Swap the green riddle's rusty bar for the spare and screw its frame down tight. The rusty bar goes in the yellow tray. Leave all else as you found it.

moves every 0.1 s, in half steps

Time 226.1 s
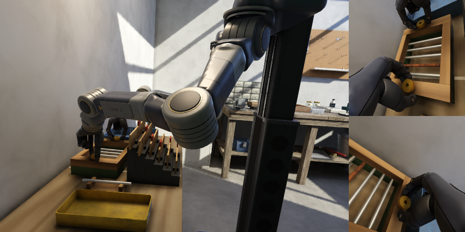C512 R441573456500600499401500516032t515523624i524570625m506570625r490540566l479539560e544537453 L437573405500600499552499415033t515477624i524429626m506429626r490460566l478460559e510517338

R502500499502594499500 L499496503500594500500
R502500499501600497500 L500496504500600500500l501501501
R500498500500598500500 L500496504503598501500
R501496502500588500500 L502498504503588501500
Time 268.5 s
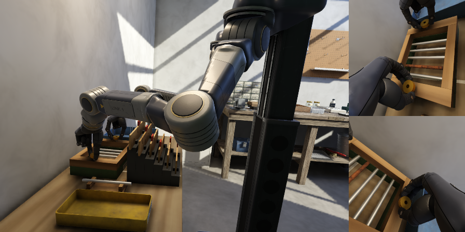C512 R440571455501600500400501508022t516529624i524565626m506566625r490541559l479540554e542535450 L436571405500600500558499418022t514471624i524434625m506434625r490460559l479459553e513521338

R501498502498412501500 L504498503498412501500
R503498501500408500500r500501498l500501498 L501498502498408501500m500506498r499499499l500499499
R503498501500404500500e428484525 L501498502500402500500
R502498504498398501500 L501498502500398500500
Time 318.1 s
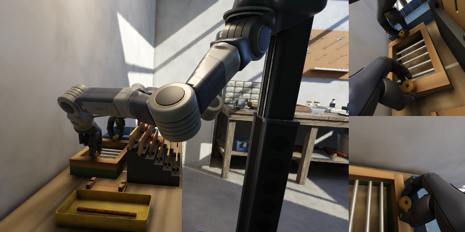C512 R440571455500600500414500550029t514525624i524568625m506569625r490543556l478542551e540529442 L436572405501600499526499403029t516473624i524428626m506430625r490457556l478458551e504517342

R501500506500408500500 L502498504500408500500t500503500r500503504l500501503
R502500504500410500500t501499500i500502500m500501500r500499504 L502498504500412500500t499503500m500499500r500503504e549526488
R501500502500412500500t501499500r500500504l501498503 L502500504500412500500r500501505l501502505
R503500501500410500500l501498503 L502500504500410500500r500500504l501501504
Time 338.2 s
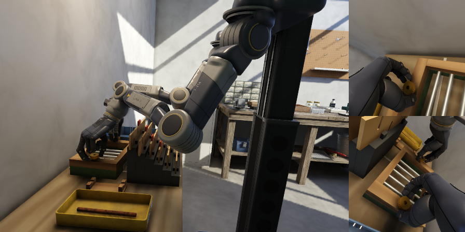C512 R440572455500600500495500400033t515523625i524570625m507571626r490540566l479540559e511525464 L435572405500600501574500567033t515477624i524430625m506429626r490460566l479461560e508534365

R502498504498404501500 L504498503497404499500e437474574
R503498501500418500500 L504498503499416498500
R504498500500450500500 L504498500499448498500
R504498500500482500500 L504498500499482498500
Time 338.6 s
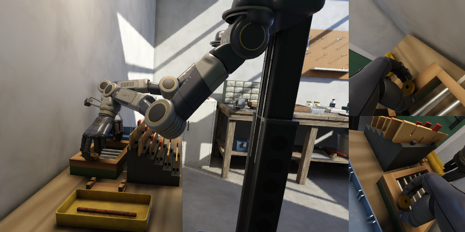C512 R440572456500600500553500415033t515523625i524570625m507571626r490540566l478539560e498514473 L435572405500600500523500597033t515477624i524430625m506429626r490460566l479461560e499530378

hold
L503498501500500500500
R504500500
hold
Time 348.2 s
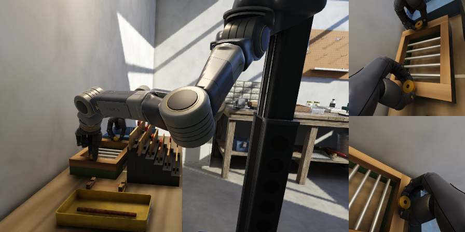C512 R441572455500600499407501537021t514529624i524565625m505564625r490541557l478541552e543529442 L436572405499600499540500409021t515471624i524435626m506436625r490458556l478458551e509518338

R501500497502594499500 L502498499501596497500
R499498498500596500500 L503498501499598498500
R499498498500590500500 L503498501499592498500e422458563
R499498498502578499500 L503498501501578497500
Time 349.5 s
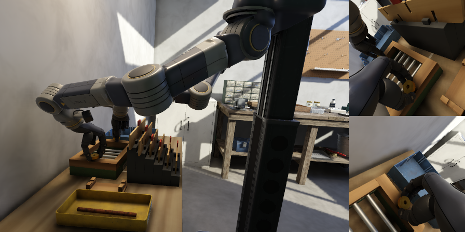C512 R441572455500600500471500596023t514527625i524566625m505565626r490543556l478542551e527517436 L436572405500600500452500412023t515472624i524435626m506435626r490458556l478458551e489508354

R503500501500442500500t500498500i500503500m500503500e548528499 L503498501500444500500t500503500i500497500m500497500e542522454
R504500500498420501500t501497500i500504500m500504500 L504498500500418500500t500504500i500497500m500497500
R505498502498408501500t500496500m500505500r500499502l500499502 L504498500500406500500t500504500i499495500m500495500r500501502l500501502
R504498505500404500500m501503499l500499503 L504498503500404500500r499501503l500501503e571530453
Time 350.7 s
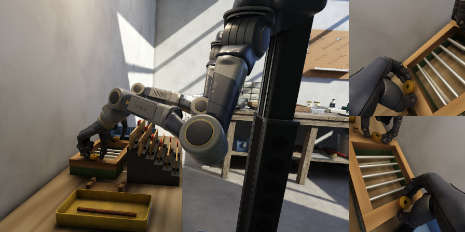C512 R440572455500600501423501436033t515523625i524571625m506571625r490540564l478540558e531533454 L436572405500600501599500490033t515477624i524429625m506429625r490460565l478460558e520534350

R503500501497396499500 L503500501497396499500e461516572
R504500503497394499500l500499501 L502502499497396499500
R504498503500396500500e408452543 L502502499497394499500l501501501e430488568
R502498504500398500500 L503500501497394499500
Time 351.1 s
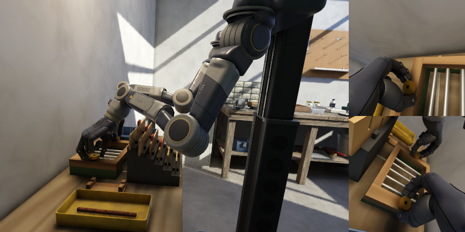C512 R440573455500600500491500400033t515523625i524571625m506571625r490540566l479539559e512526463 L436573405500600501577500564033t515477624i524429625m506429625r490460566l478460559e511535365

R501498502500402500500 L503498501497402499500
R504498503500412500500 L504498503499412498500
R505498502498442501500 L505498502499440498500
R504498500500476500500 L505498502499476498500
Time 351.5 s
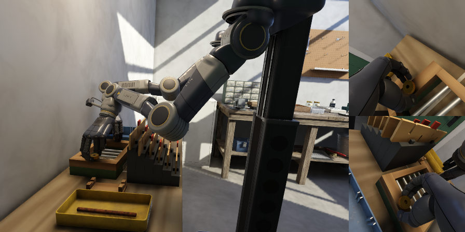C512 R440573455500600500551500414033t515523625i524571625m506571625r490540566l478539560e498514472 L436572405500600500525500597033t515477624i524429625m506429625r490460566l479461560e500531379

hold
hold
hold
hold
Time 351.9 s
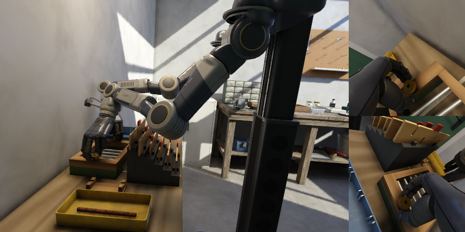C512 R440572455500600501553500415033t515523625i524571625m506571625r490540566l478539560e497513472 L436572405500600500523500597033t515477624i524429625m506429625r490460566l479461560e500531380

Rt500506500i500495500m500495500 L500498500t500495500i500504500m500505500
R503498501497502499500 L500498500t500498500i500502500m500502500
Rt500506500i500495500m500495500 Lt500495499r500500499l500500499
R504498500500502500500t500505500i500495500m500495500 L502498499501502502500t500498500i500502500m500502500r501500500l501500500
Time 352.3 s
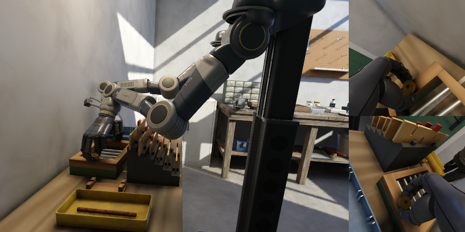C512 R440572455501600499552499415024t515528625i524567625m506567626r490540566l478539560e497513473 L436572405500600500523500597028t515474624i524432625m506431625r490460566l479461559e500531380

Rt500503499i499499500m500499499 Lt500497500i500504500m500504500r500500501l500500501
R503498501500508500500t500508497i499497499m500497498r500500499l500500499 L502498499500508500500t500502500r500500501l500500501e496496491
R503498501500536500500t501514495i499495498m500495497r500500497l501500497 L502500499500536500500t500502500i500501500m500504500
R504498498501568502500t502515496i499493498m500493498e549550464 L502500499500568500500t500496500m500501500r500500499l500500499
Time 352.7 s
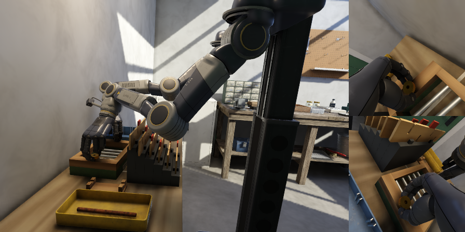C512 R440572455501600500546499411022t515529624i524566626m506566625r490540565l478539559e500516471 L435572405500600500530500595026t515475624i524434625m506434625r490460567l479461560e501532376

R504498498501588502500r500500497l501501497 L504498500500588500500t501490498i499503499m500502499r500500497l500500498
R504498498500598500500r500500497l501501497 L504498500500598500500t501485497i499505499m500505498l501500497e559520432
R504498498500602500500 L502500499500602500500t500491498i499504499m500504498r500500497
R504498498500604500500r500500497l500500498e585540455 L502498499500604500500t499491498m500505498r500500497l501499497e560508434
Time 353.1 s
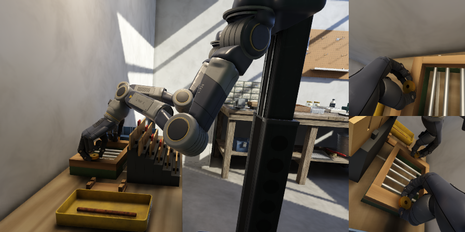C512 R440573455500600500471500404021t514529624i524565625m507566625r490540561l479540555e517529461 L436573405501600500588499547022t516472624i523435625m506435625r490460564l479461557e514536362

R502498499502604499500 L502498499501604502500t499489497i499505499r500500497
R502498499502602499500r500501497l500500498 L502498499501604502500t499488497m500506498r500500497l500500498e529480431
R502498499500600500500e577516466 L502498499500602500500r500500497l500500498
R502498499501600502500 L502500499500598500500l500500498
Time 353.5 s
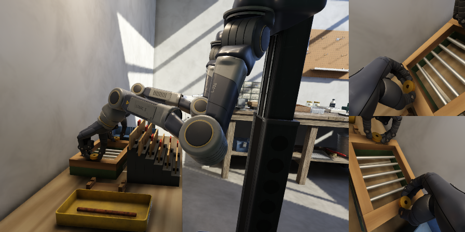C512 R441573455501600499412500453021t514529624i524565625m507566625r490540558l479540553e535534452 L436573405500600499595500470022t516471624i523435625m506435625r490460560l479460554e520532347

R502498499503596501500t503514496r499501499l500501499e551488458 L502500499502594499500i500506498r500499497l500499498
R502498499502592499500 L501500497502592499500
R502500499500590500500 L499500498499590498500
R502498499502590499500r500501499l500501499 L499498498499590498500r499499499l500499499
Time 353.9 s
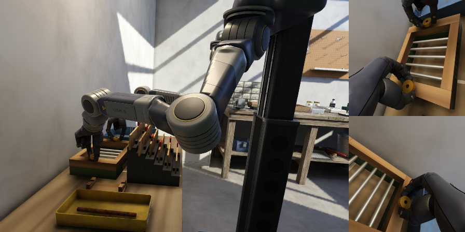C512 R441573455500600499402501522021t515529624i524566625m507566625r490541557l478541552e543530443 L436573405500600499554499416021t516471624i524435625m506434625r490459557l479460552e512520339

R502500499502590499500 L500498500502592499500
R502500499502594499500 L500498500502594499500
R502498499500596500500 L500498500500596500500r500499499l500499499
R501498502500592500500 L499498503499592498500
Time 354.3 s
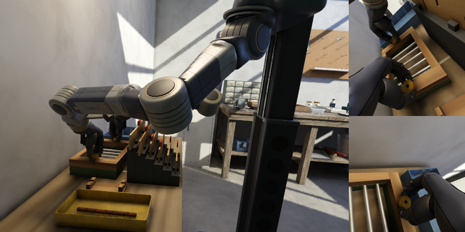C512 R441573455500600499440501580021t516530624i524566625m507566625r490542556l478542551e536522437 L436573405499600500486500401021t516471624i524434625m506434625r490458557l478458551e497513347

R501498502502576499500 L499496503501576497500
R501496502502542499500 L501496502501542497500e461472538
Re483486497
hold
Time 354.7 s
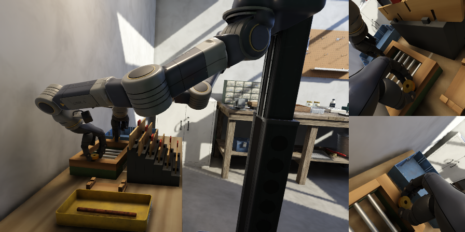C512 R440573454501600500472500596021t515529624i524566625m507566625r490542556l478542551e527516436 L435573405500600501452500412021t516470624i524434625m506434625r490458556l478458551e489508354

hold
Rt501509498i499495499m499496499r500501500 Lt499493498i499504499m500505498
R502498504498494501500t500502500i500499500m500499500r500501500 L502496504498494501500t500498500i500501500m500501500
R502498504498464501500t500499500i500501500m500501500r500499500 L504498503498464501500t500501500i500499500m500499500
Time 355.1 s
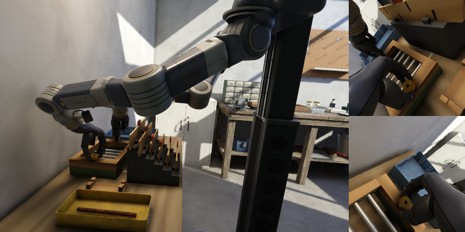C512 R440573455500600500470500595022t515528625i524566625m506566626r490543556l478542551e528516436 L435573405500600500454500411022t516471624i524434625m506434625r490458556l478458551e489508354

R503500501498432501500t500498500i500503500m501503500r500499500 L503498501500432500500t500502500i500498500m500498500
R504500500500414500500t500498500i500504500m500504500e561538507 L503498501500414500500t500503500i500496500m500496500e567536444
R505500502500408500500t500497500i500505500m500504500 L503498501500408500500t500503500
R504498503500408500500t500497500i500502500r500500501l500500501 L504498503500408500500t500503500
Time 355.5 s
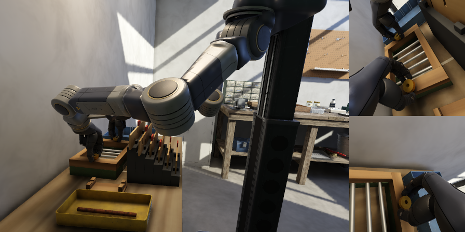C512 R441573454501600499421501562029t516526625i524570625m506570626r490542556l478542551e541524437 L436573404500600499512499401029t515474624i525430625m506430625r490458556l478458551e503516342

R502498504501410502500i500501500m500501500r500500503l500499504 L504498503500410500500t500503500r500502503l500501501e562526471
R500500504499410503500r500499503l500499503 L503498505500410500500i499500500r500502506l501503503
R502500504498412501500r500499506l501498505 L503498505500412500500r500501505l501502506
R504500503499412498500r500499505l500500503 L502498504500412500500r500500503l501501504
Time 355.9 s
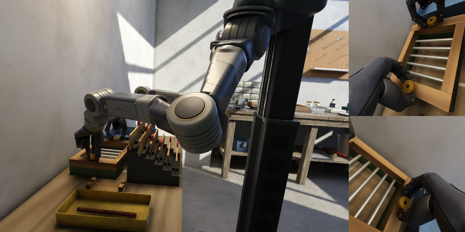C512 R440572455500600500400500499032t516524625i524571625m507571626r490541560l478540555e542531445 L436573405500600499572499430032t515477624i524429625m506430625r490460561l479460554e515522338

R503500501500408500500r500500504l500500503 L501498502501410502500r500500502
R503500501498406501500t499499500r500500502l500500502e437502536 L501500502501406502500r500500502l500500502
R503502501497402499500r500500502 L503500501500400500500m501500500r500500502
R502500499499396498500r500500502 L502500499497396499500r500500502e477532573
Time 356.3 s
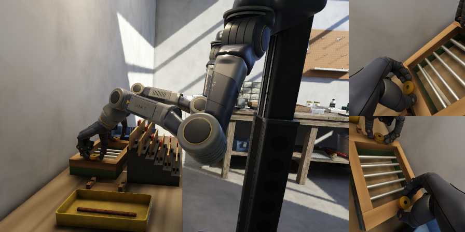C512 R440573455500600500425500434033t515523625i524571625m507571626r490540565l478540558e530533454 L436572405500600501600500494032t515477624i524430625m506430625r490460563l478460557e520533350

R501500502499396498500l501500501 L502500499497396499500r500500502l500500502
R501498502497396499500e407458542 L502502499497396499500r500500502
R502498504498396501500l501499501 L503502501499394498500
R503498501498396501500 L503500501499396498500e427476574
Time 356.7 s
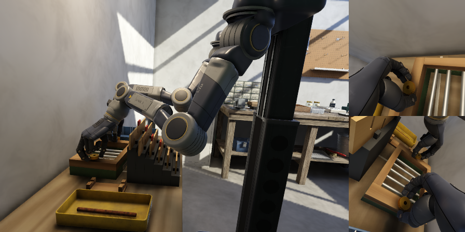C512 R440573455500600500485500401033t515523625i524571625m507571626r490540566l479540559e511525463 L435573405499600501581500559032t515477624i524430625m507430625r490460566l478460559e509535366

R504498503500404500500 L504498503499404498500
R503498501500418500500 L503498501497416499500
R503498501500450500500 L505498502499448498500
R504498500498482501500 L505498502499482498500
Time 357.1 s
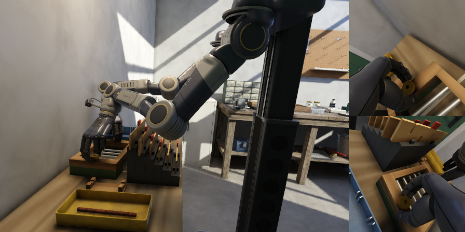C512 R440573455501600500551500414033t515523625i524571625m507571626r490540566l479539560e497513472 L435573405500600500524500597032t515477624i524430625m507430625r490460566l478460559e499530378

R506498499
R506498499500500500500 L504498498500500500500
Rt500505500i500496500m500496500 Lt500497500i500503500m500504500
Rt500506500i500494500m500494500 Lt500495500i500504500m500505500
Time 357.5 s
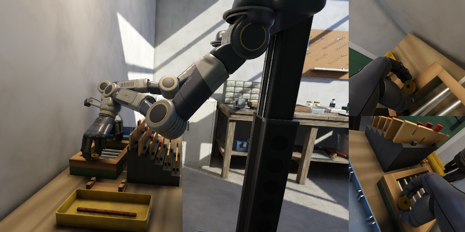C512 R440572455500600500553500415033t515523625i524571625m507571626r490540566l479539560e497513472 L436572405500600500523500597032t515477624i524430625m507430625r490460566l478460559e499530379

R502500499500502500500t500506500m500494500 L500500500500502500500i500504500m500505500
R504498498t500506500i499494500m500494500 Lt500496500i500504500m500505500
R504498500500502500500t500505498i499497499m500497498 L502498499500502500500t500501500i500504500m499500500
R504500500500502500500t501511497i499496499m500496498r500500497l500500498 Lt500499500i500501500m500501500
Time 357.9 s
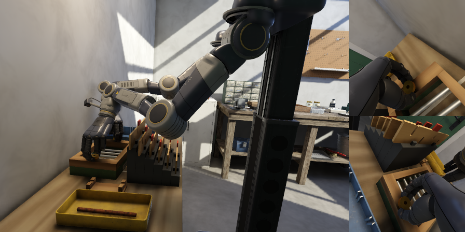C512 R440572455500600500552500415024t515527625i524565626m507566626r490540566l479539560e497513472 L436572405500600500524500597024t515473625i524434625m507434626r490460566l478460559e499530379

R503500501500506500500t502516495i499494498m499494497l500500497 L503500501500506500500t500493498i500502499m500504498r500500499
R503498501500532500500r500500497l501500497 L503500501500532500500t501487497i499503499m500506498r500500497l501500497
R504498498501564502500i499493498m500492497r500500497l501501497e547548464 L503498501500564500500t501490498m500505498e532516450
R504498498501588502500i499492498r500500497 L504498498501588502500t501490498r500500497
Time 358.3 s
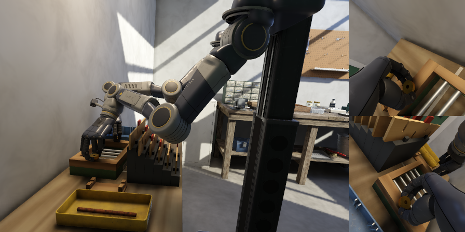C512 R440573455501600500536500407022t515529624i524565626m506566625r490540563l479539556e503519468 L435573405500600500540500591022t515472624i524435625m506435625r490460564l479460558e503532373

R504498498500600500500r500500497l500500498 L504498498501600502500t500491498i500504499m500506498r500500497l501500498e559520428
R504498498500602500500r500500497l500500498 L502498499500602500500t499489497l501500498
R504498498500602500500e585538455 L502498499500602500500t499488497i499505499r500500497l500500498e557504433
R504498498500604500500t503515496i498494498r500501497l500501498 L502498499500604500500t499487496i499506498m500506497l500500498
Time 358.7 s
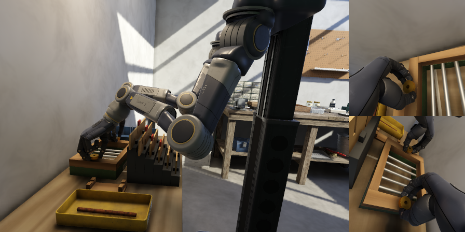C512 R440573455500600500454500411021t513529624i524564625m507565625r491540559l479540553e521530458 L436573405501600500595500530022t516472624i524435625m506435625r490460560l479460555e516536357

R504498498500604500500e586524462 L502498499500604500500t499487496m500507497r500499497l500500498e529476429
R502498499502600499500 L502498499501602502500l500499498
R502498499502598499500t504515496r499501499l500501499 L502498499503598501500r500499498l500499498
R502498499501594502500e551490458 L502498499502594499500
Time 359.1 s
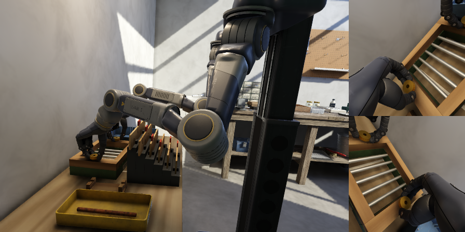C512 R441573455501600500409501460021t513529624i524565625m507565625r491541557l479541552e538534450 L436573405500600499593500463021t516471624i524435625m506435625r490459558l479460552e519528343

R502498499501590502500 L501498497500588500500
R502498499502588499500i499493498r500502499 L499498498500586500500t498488497r499499499l500499499
R502500499502588499500 L499498498499588498500
R502500499502590499500 L500498500501592497500
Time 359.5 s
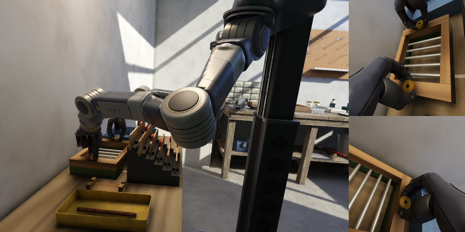C512 R441573455501600499404501527021t515529624i524565625m507565625r490543556l478541551e543528440 L436573405499600499549499413021t516471624i524434625m507435625r490458556l478459551e509518338

R502500499502594499500 L500498500502594499500
R502498499502596499500 L500498500502596499500
R502498499500592500500 L500496500499592498500e417456563
R500498500501580502500 L501496502499582498500
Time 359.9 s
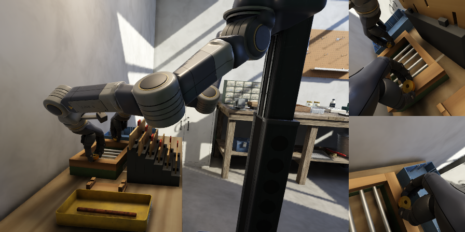C512 R441573455500600499452501587021t515529624i524565625m507565625r490543556l478541551e533519435 L436573405499600500473500404021t515471624i524434625m507434625r490458556l478458551e493510349

R501496502503548501500 L501496502500550500500
R501496502500518500500
hold
hold
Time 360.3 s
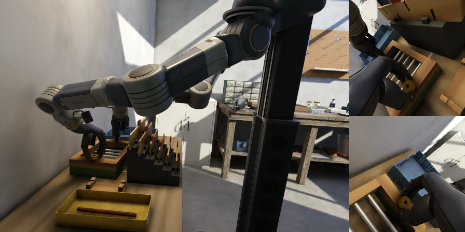C512 R441573454500600500472500596021t514529624i524565625m507565625r490543556l478541551e528516436 L435573405499600500452500412021t515471624i524435625m507434625r490458556l478458551e489508354

L501496502499500498500
hold
hold
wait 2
Rt502507498i499496499m500496499 Lt500494499i499503500m500504499
